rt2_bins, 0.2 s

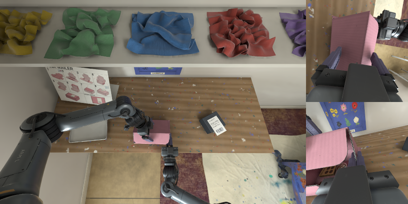R 313 -100 108, 99 -1 -12, -2 -100 -2, 6. L 326 12 170, -18 -37 -91, -98 6 17, 93. Base. Camera 216 0 936, 36 0 -93, 0 -100 0

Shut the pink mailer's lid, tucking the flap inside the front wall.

0 128 128 128 128 128 128 255 138 128 116 127 135 127 5 128 128 128
